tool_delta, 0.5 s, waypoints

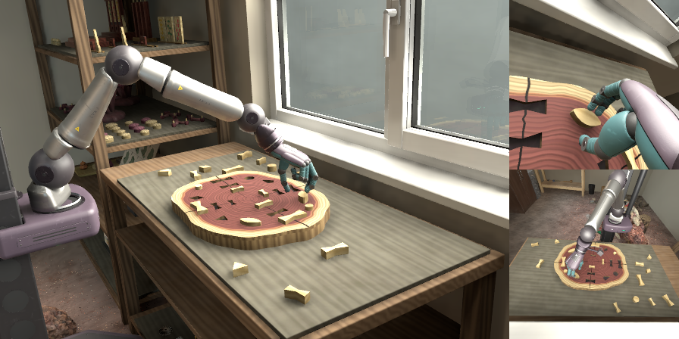R 87 497 1319, 1 100 -2, 100 -1 -8, 39, tips 15 20 124, 24 74 125, 7 73 125, -10 41 63, -22 40 56. Base. Camera 582, -2 31 95, 100 6 0

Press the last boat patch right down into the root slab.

R499487516501502500498t499501500i500499500m500500499r500499503l501499504 B500500500
